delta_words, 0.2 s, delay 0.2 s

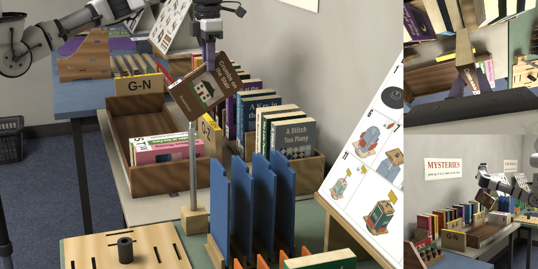R 10 343 1355, 0 100 -4, 26 -4 -96, 28. Base. Camera 630, -1 37 93, 100 2 0

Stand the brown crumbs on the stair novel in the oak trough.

R left 65 down 29 away 26 tipnear 7 cw 1 tipleft 16 close 10 B500500500
